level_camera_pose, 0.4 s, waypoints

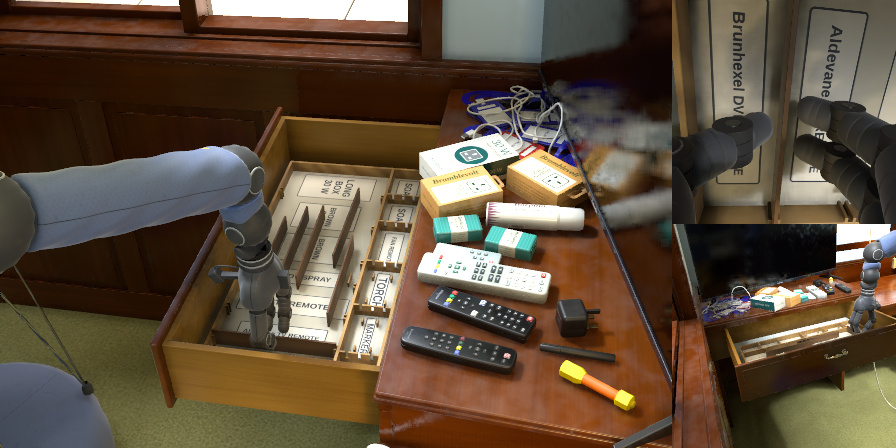R -183 1083 1118, 3 99 10, 20 -10 98, 15, tips 0 -20 176, 15 18 178, -15 18 178. Base. Camera 1823, -4 61 79, 100 7 0
R454771529503599510520490598015t500500500i500500500m500500500 B500500500

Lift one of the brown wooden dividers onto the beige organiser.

R457765533503600508500492600016t500499500m500501500
